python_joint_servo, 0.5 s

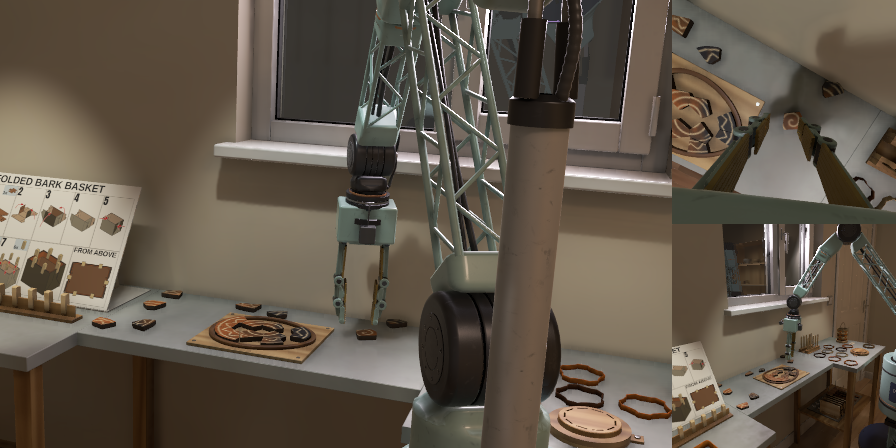R joints 62 32 116 0 27 8, 364 -618 60, 4 -7 -100, -94 -35 -1, 56. Torso joints 17. Base. Camera -64 946 586, 29 -93 -21, -95 -31 5
arm.servo_j([1.076, 0.562, 2.016, 0.005, 0.479, 0.131])
arm.gripper.move(0.056)
torso.move(0.017)
base.move(0.000, 0.000, 0.000)

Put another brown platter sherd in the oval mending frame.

arm.servo_j([1.102, 0.587, 1.990, -0.009, 0.496, 0.102])
